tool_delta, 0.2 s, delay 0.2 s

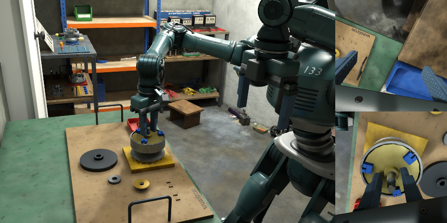R -44 476 919, 0 100 0, -68 0 -73, 32. L 206 274 628, 0 100 -1, 48 0 -88, 110. Base. Camera 599, 1 41 91, 100 -4 0

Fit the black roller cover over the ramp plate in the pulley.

R500500447500500474500 L500500500 B500500500
